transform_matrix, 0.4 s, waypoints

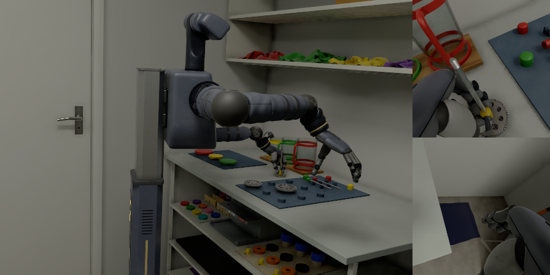R 397 -441 241, 0 0 -100, 87 -50 0, 96, tips 15 -12 123, 21 106 124, 4 106 125, -13 107 122, -28 104 102. L 578 378 26, 10 -33 -94, -97 -25 -1, 7, tips 15 -35 124, 24 -58 126, 6 -57 123, -10 -40 61, -21 -40 55. Base. Camera -264 -1557 565, 23 96 -19, 97 -22 5
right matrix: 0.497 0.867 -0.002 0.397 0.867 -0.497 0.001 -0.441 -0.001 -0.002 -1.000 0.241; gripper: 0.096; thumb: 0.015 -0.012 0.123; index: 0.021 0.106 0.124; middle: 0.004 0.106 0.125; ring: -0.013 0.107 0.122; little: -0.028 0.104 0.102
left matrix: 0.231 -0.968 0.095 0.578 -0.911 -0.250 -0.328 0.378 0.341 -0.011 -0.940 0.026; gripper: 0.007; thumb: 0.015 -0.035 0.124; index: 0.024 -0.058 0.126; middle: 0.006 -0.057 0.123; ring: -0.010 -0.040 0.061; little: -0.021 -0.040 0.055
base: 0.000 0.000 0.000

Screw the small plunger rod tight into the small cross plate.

right matrix: 0.497 0.867 -0.004 0.399 0.867 -0.497 -0.001 -0.440 -0.003 -0.004 -1.000 0.240
left matrix: -0.209 -0.975 -0.075 0.579 -0.917 0.222 -0.332 0.377 0.340 0.000 -0.940 0.018; gripper: 0.000; thumb: 0.020 -0.069 0.108; index: 0.020 -0.040 0.117; middle: 0.005 -0.045 0.119; ring: -0.010 -0.041 0.057; little: -0.021 -0.041 0.052
base: 0.000 0.000 -0.001
